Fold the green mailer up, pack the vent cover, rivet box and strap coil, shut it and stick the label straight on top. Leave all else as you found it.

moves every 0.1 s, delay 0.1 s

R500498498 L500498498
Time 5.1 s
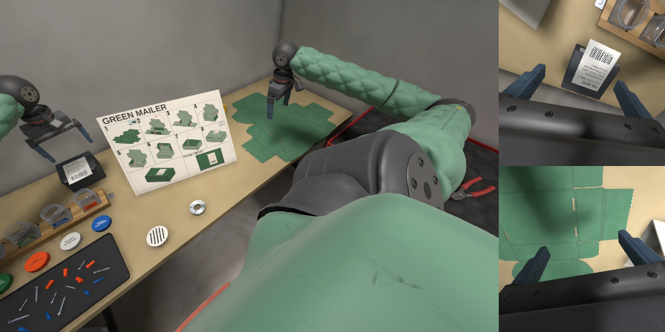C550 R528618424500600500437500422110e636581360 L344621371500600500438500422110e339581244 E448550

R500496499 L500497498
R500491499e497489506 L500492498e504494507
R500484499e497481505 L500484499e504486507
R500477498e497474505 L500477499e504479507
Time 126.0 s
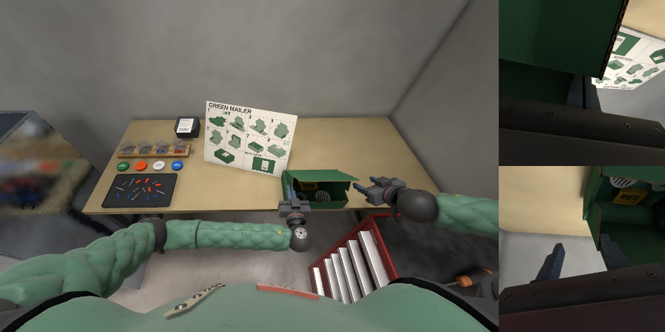C552 R604647352488567573410524464058e691546239 L538669358500511599400500500002e412660305 E498552

R501469512492480485500e499482500
R494468513491479484500e499489510 Le503500501
R483471513490478483500e499505519
R471476512489477482500
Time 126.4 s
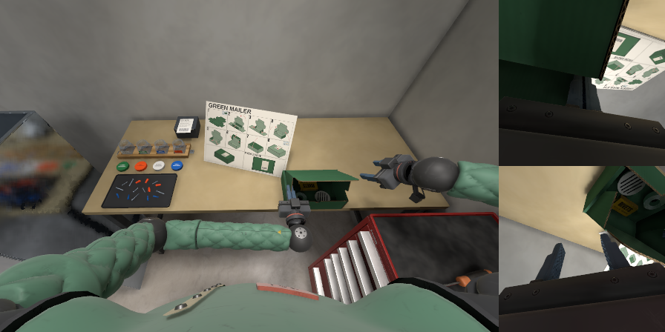C552 R602635357485579559432535435058e691542242 L538669358500510599400500500002e412660305 E498552

R461484508489475481500
R455493504488474480500
R452498503488473480500e485561563
R454498503489474481500
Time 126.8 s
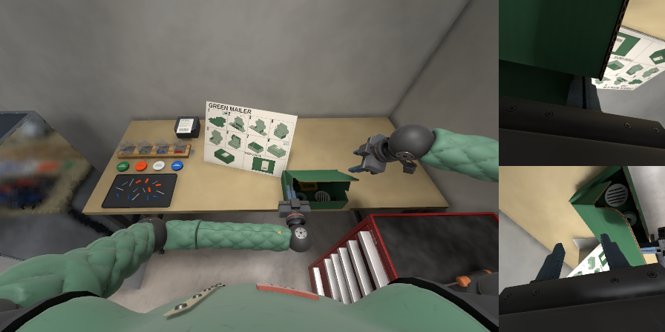C552 R584631360491592539473535410058e688563263 L538669358500511599400500500002e412660305 E498552

R454499502491479484500
R453498501494486488500
R461506491496493493500
R474515478
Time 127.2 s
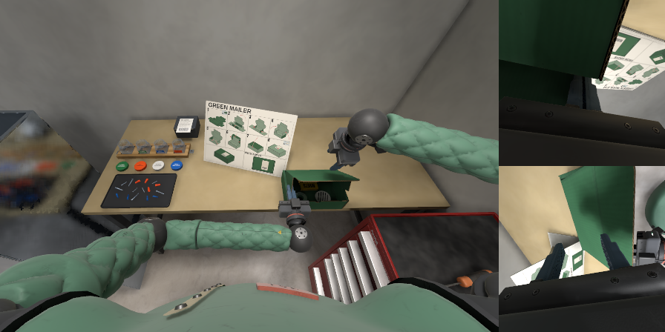C552 R566632359500596528500528404058e677581286 L539668357500511599400500500002e413660304 E498552

R488518474
R495517477
R499518484
R499521488
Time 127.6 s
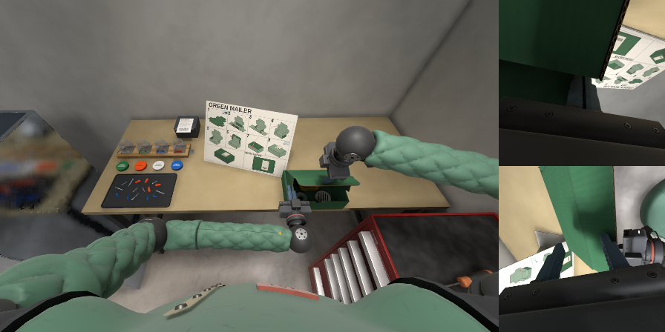C552 R563640351500596528500528404057e677584285 L539668357500509600400500500002e413660304 E498552

R499524493
R499524498
R499522503
R499522507
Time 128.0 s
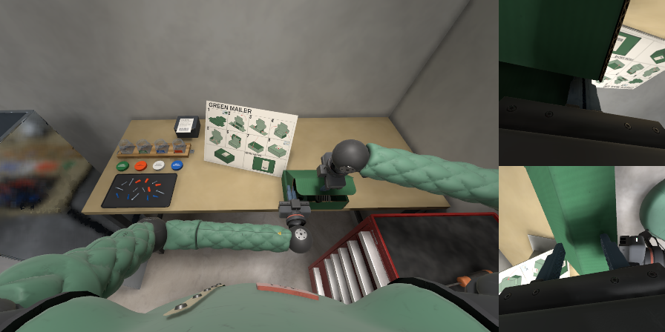C552 R563649351500596528500528404058e677588283 L539669357500509600400500500002e413660304 E498552

R499519511
R499516514500500500490
R499508516
R499501516501500500460
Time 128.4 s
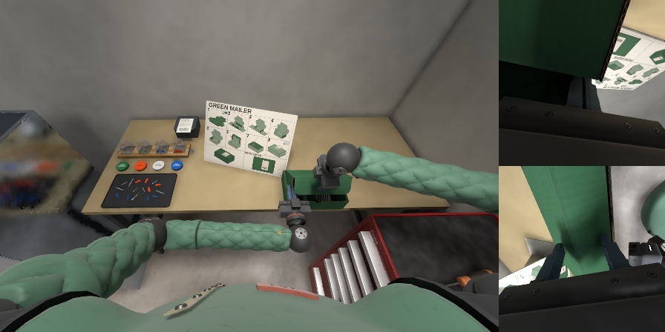C552 R563656357500596527500527404044e675591285 L539668358499511599400499499002e413660304 E498552

R499497512501500500464
R499498504
hold
hold
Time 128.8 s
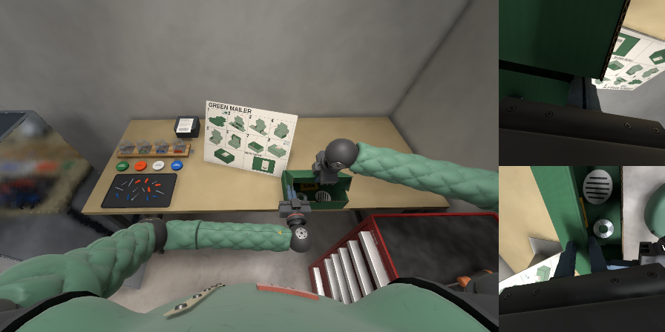C552 R563655359500596528500528404020e674592286 L539669357500511599400500500002e413660304 E498552

R499500499500500500496
hold
hold
L499498498501500500524
L499498493501500500528
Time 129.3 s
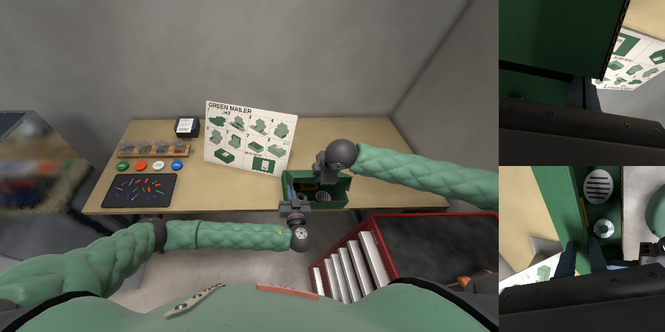C552 R563655359500596529500529404020e674592286 L539669357500511599400500500002e413660304 E498552

L499496476
R500502499501501500500 L497493459500501501500e500506488
R500511493511501500500 L479488457498503506500e479499493
R501521487521500500500 L459484467496506512500e457489500
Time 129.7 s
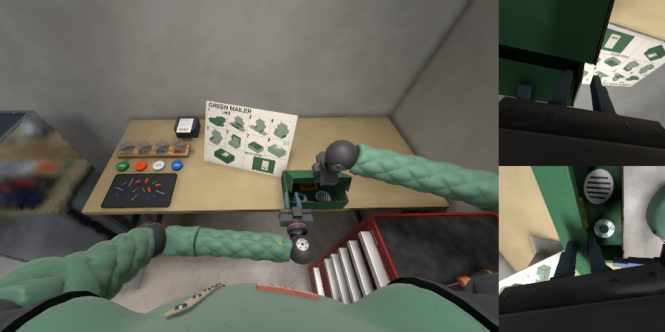C552 R563657358500593536500536407020e675592284 L535666344501512599400496502030e409662300 E498552

R500526486525500500500 L447485489495507515500e443479508
R499527488524500500510 L444486510494507516500e438469514
R499520489510500500500 L446490526494507516500e440462518
R500512489494500500535 L448492534494507516500e442457518
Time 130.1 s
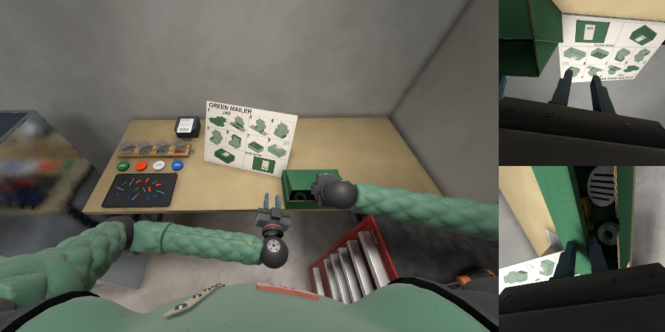C552 R563667354500578562500562422031e677597274 L513661347509522597405474514030e384650306 E498552

R500508488487500500500 L449493539494507516500e444453517
R500506486486500500528 L450494539494507516500e448451514
R500509483491500500500 L451493538494507515500e450450512
R501511485 L451493538494508515500e453447509
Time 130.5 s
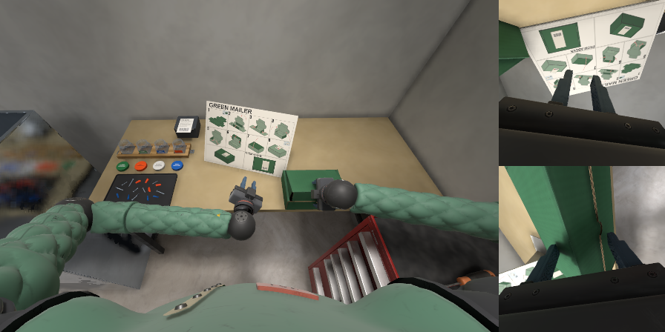C552 R564671347500588548500548412081e678596274 L490658365513534593417452529030e360629310 E498552

R500515488499500500500 L452493538494508516500e457447507
R500516493 L451493539494507516500e462448504
R499517496 L451495540494507516500e465449502
R499515498 L450495541494508516500e469448501
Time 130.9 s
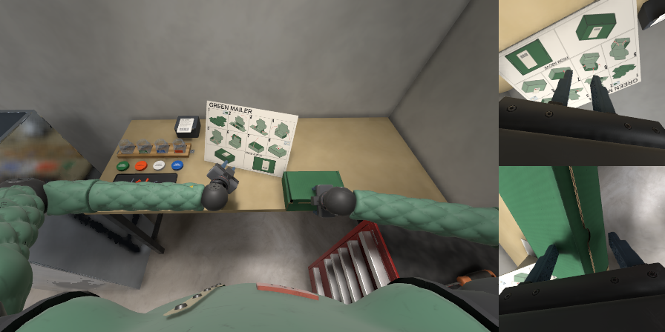C552 R564677345500588548500548412081e677598273 L472656381514544589433438541030e343606312 E498552

R499509499 L451494539494507515500e474452500
R500501499499500500460 L450494539494507515500e477454499
R506480499493500500460 L449494540494508516500e481456499
R513460502487500500460 L451493539494508516500e485460500
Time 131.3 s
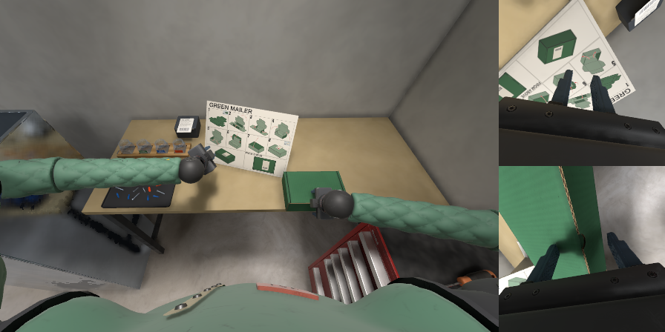C552 R565677344500590544500544410055e678596273 L451655399512554583454429553030e332586311 E498552

R525462516484500500460 L450493538494507516500e489461502
R536475531483500500463 L449494539494507516500
R542482542483500500500 L449493540493507516500
R544485544484500500500 L449493540493507516500
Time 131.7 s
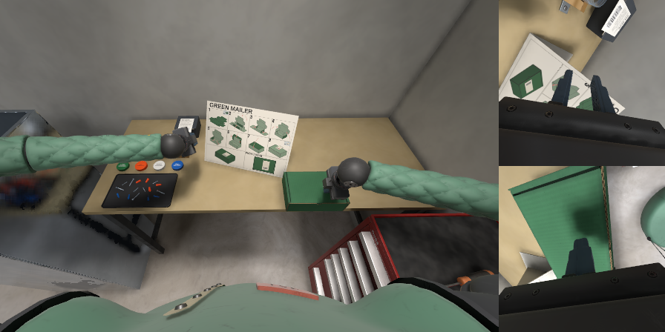C552 R582664358500598519500519402000e682583275 L427652418506565576480426565030e327570310 E498552

R542486542484500500500 L450493539494508516500e502468511
R540486540484500499500e494496522 L451493538494507516500
R525490525490500500500 L468494523496504510500
R510494509 L488496507499502504500
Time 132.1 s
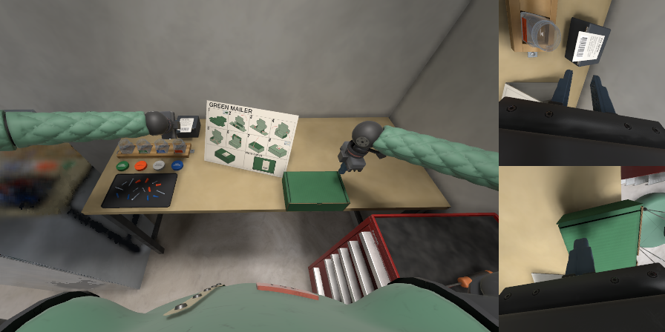C552 R595660371499600500500500400000e681580280 L411651431500571571499429571030e327558312 E498552

R501498498500500499500
hold
hold
R499500499500500500500 L500500500
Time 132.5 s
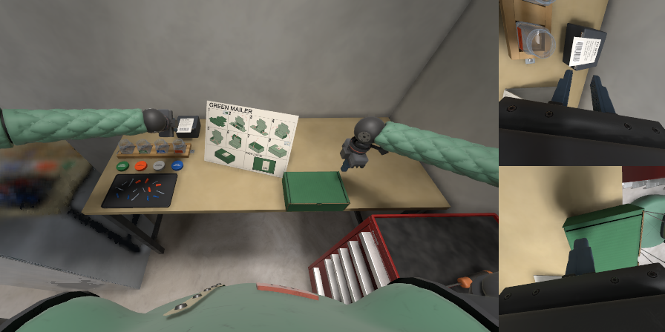C552 R596660372500600500500500400000e681580281 L411650431500570571500429570030e327558312 E498552

hold
L500500500
L500501500
hold
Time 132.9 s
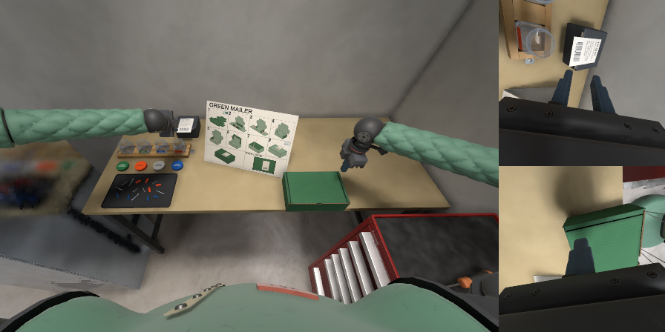C552 R595660371500600500500500400000e681580280 L411651431500570571500429570030e327558312 E498552

hold
hold
L499512508500499500506
L498526518
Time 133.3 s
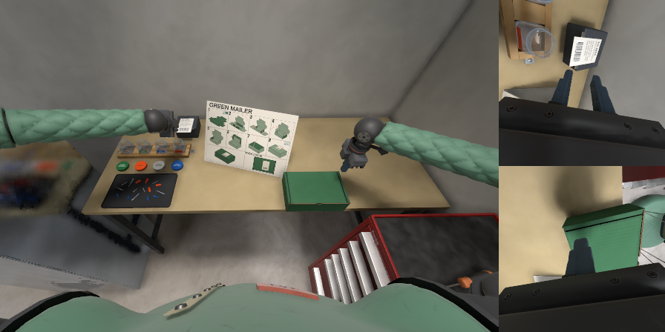C552 R595660372500600500500500400000e681580281 L411653433500570571500429570030e328560314 E498552

L498532522
L498532523
L498529522
L498527521
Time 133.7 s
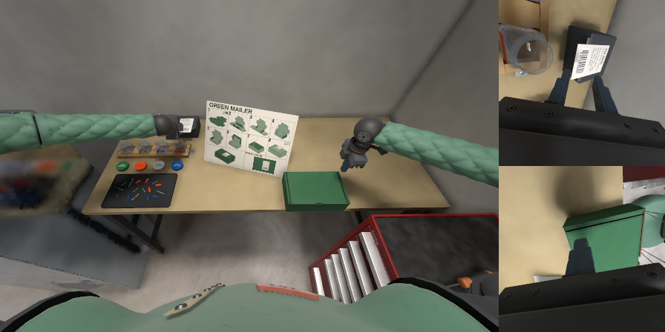C552 R595660371500600500500500400000e681580280 L410667443499571571499429571036e335567321 E498552

L499521517e521513520
L499514513500500500464
L499504508
L499496504
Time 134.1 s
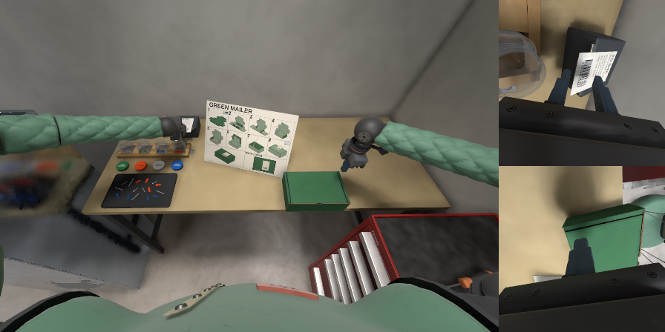C552 R595660371500600500500500400000e681580280 L410674449499571571499429571035e340570325 E498552

L499491504
L499490504
L499496501
hold
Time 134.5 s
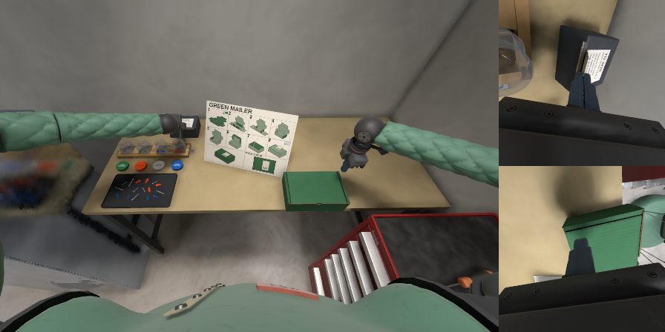C552 R595660371500600500500500400000e681580281 L410671451499571571499429571000e340569326 E498552

hold
R499498499
L499498500
L499497501
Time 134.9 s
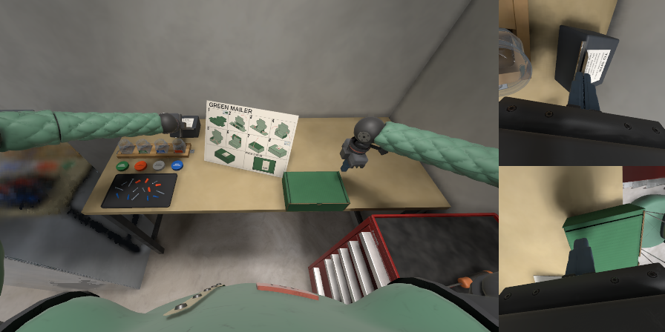C552 R595660371500600500500500400000e681580280 L410671451499571571499429571000e341569326 E498552

L499493503
L499484507
L499476511
L499470510
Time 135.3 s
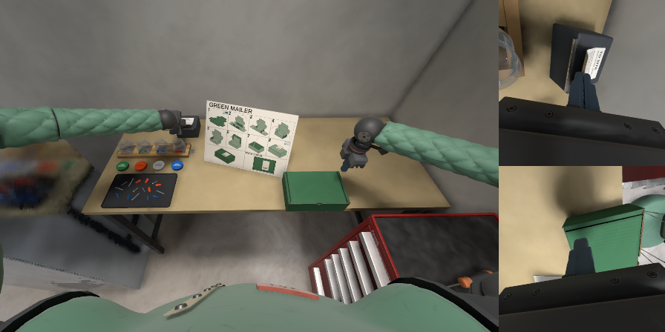C552 R595660371500600500500500400000e681580280 L410664455499571571499429571000e341566327 E498552

L499465507e504483507
L499462501e501479504
L502459494501500500500e498479501
L515466475504500500500
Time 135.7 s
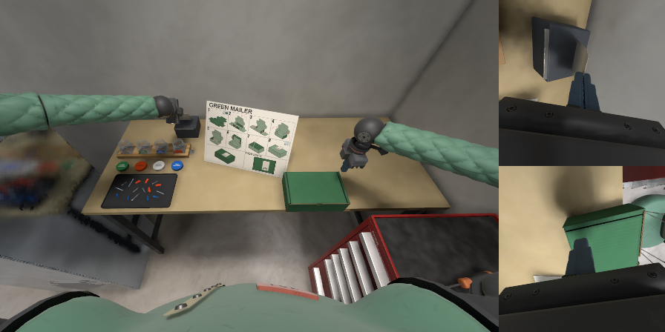C552 R595660371500600500500500400000e681580280 L410650455499570571499429570000e339556326 E498552

L526472458507500500500
L525479445508500500500
L518482437508500500500e481507476
L516485434508500500500e482507476
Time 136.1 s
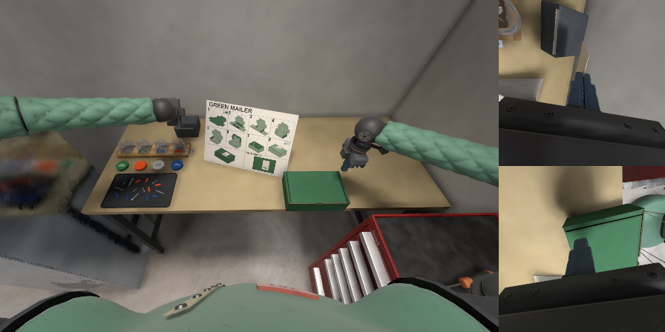C552 R595660371500600500500500400000e681579280 L420639434499562578500422562000e329557316 E498552

L520488436508500500500e486511480
L529493439509500500500e496517491
L539496446509500500500e505519504
L550501452509501500500e516525517
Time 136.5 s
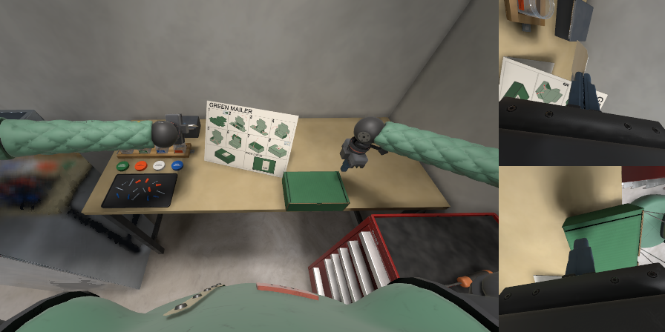C552 R596660372500600500500500400000e681580281 L432636409499552585500415552000e326563311 E498552

L556504459508500500500e525530527
L559506465508500500500e535532535
L560508469508500500500e542534538
L561509470509500500500e548537539
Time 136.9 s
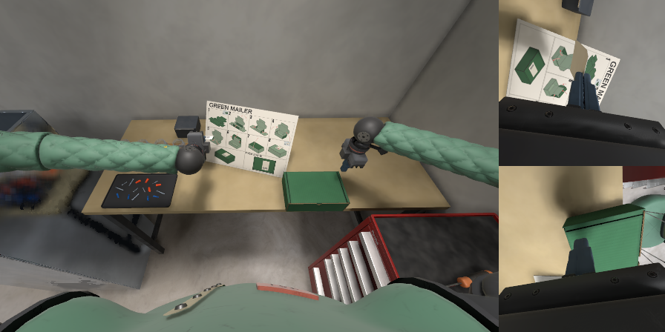C552 R595661372500600500500500400000e681580281 L457639393499541591500409541000e339576323 E498552

L562508470509500500500e555539538
L562508470509500500500e558539535
L561507471509500500500e560538531
L561508470508501500500e563538526
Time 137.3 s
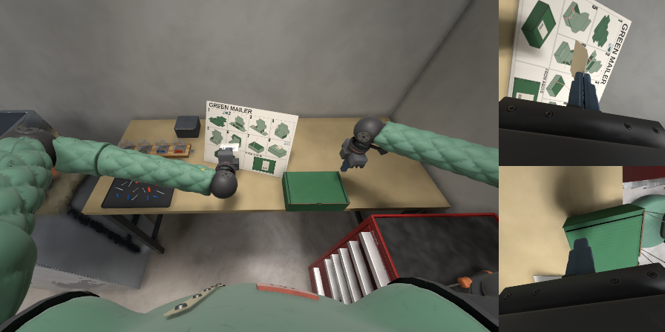C552 R595660372500600500500500400000e680580281 L483642381499529596500404529000e363593337 E498552

L561508470508501500500e567536523
L560507471509500500500e569534519
L562507470509500500500e573534515
L562508470508500500500e573531511
